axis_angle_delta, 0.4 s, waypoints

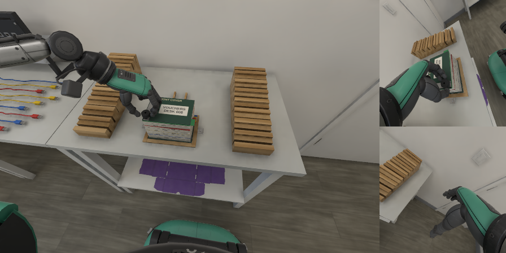R 404 -404 258, 1 1 -100, 100 0 1, 96, tips 15 -12 123, 21 106 124, 4 106 125, -13 107 122, -28 104 102. L 428 192 125, -1 1 -100, -34 94 1, 27, tips 15 -26 124, 24 -68 125, 6 -69 126, -10 -41 66, -21 -39 59. Base. Head 8 45. Camera 143 11 465, 59 10 -80, 14 -99 -2

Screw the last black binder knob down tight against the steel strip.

right position: 0.0 0.0 0.0; thumb: 0.0 0.0 0.0
left position: -0.2 -0.2 0.0; rotation: 0.01 -0.01 1.00 40.8; gripper: 2.7; thumb: 0.0 0.0 0.0; index: 0.0 0.0 0.0; middle: 0.0 0.1 -0.1; ring: 0.0 0.0 0.0; little: 0.0 0.0 0.1
base: 0.0 0.0 0.0
head: 0.1 0.0
